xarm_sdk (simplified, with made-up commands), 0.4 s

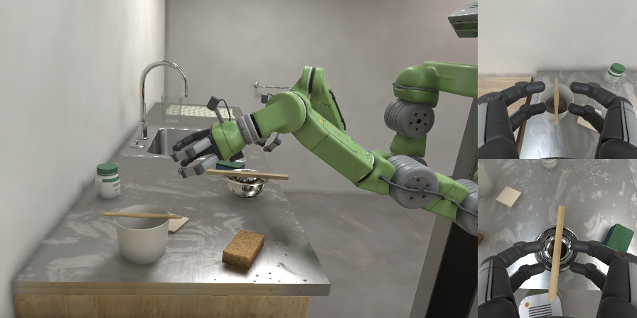R 554 -266 162, 57 -8 -82, -14 -99 0, 37, tips 18 -27 131, 18 26 131, -18 26 130, -18 -27 130. L 836 30 215, 86 -19 -47, -22 -98 0, 34, tips 18 25 131, 18 -25 130, -18 -25 131, -18 25 131. Camera 914 738 454, -28 -91 -30, -96 26 8
right.set_servo_cartesian([553.7, -266.2, 162.1, -180.0, -35.3, -8.1])
right.set_gripper_position(250)
right.move_thumb(18.4, -26.6, 131.1)
right.move_index(18.4, 26.5, 130.8)
right.move_middle(-18.4, 26.4, 130.4)
right.move_ring(-18.4, -26.7, 130.3)
left.set_servo_cartesian([836.1, 30.2, 214.5, -179.9, -62.1, -12.8])
left.set_gripper_position(228)
left.move_thumb(18.4, 25.0, 131.0)
left.move_index(18.4, -24.8, 130.5)
left.move_middle(-18.4, -24.8, 130.7)
left.move_ring(-18.4, 25.0, 130.6)

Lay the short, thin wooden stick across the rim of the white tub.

finish()
